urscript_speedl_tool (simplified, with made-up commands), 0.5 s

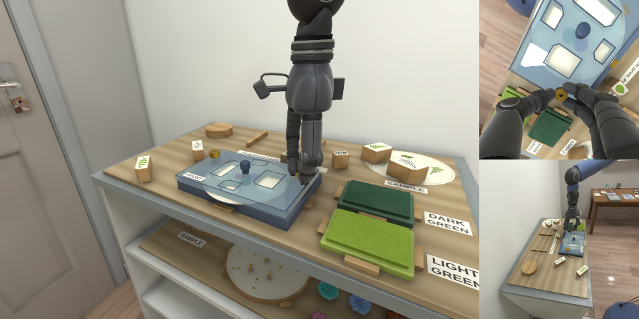R 104 203 379, 0 100 -1, 9 1 100, 11, tips 0 -17 175, 15 15 177, -15 17 177. Camera 276, -2 43 90, 100 5 0

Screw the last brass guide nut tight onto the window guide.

speedl(in_tool([0.004, 0.002, 0.002, 0.00, 0.00, 1.46]), a=5)
rq_move(255)
set_thumb([0.000, 0.000, 0.000])
set_index([0.000, 0.000, 0.000])
set_middle([0.000, 0.000, 0.000])
